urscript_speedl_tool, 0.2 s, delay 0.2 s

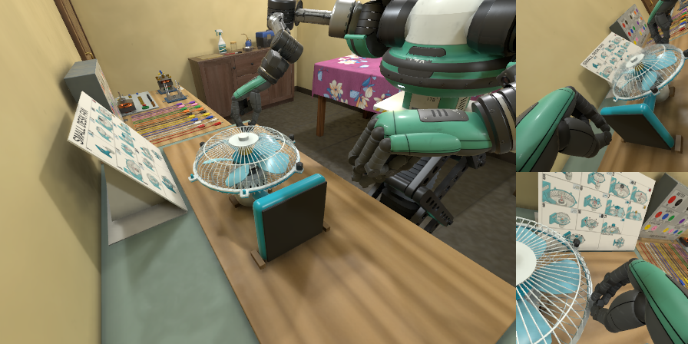R -55 269 618, -7 98 -17, -98 -3 18, 6, tips 16 36 124, 24 55 125, 6 58 125, -10 42 56, -22 41 51. L 131 211 274, -38 91 16, 84 41 -35, 0, tips 15 -40 124, 17 -52 125, 6 -44 68, -10 -41 60, -21 -40 55. Base. Camera 1246, -5 57 82, 100 9 0

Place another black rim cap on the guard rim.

speedl(in_tool([-0.007, 0.004, 0.006, 0.00, 0.00, 0.00]), a=5) # right
rq_move(255) # right
set_thumb([-0.003, -0.012, 0.003]) # right
set_index([0.001, 0.010, 0.004]) # right
set_middle([0.002, 0.006, -0.001]) # right
set_ring([0.000, 0.000, 0.000]) # right
set_little([-0.002, 0.005, -0.005]) # right
speedl(in_tool([0.000, 0.000, 0.000, 0.00, 0.00, 0.00]), a=5) # left
rq_move(255) # left
set_thumb([0.000, 0.000, 0.000]) # left
set_index([0.000, 0.000, 0.000]) # left
set_middle([0.000, 0.000, 0.000]) # left
set_ring([0.000, 0.000, 0.000]) # left
set_little([0.000, 0.000, 0.000]) # left
set_base([0.000, 0.000, 0.00])
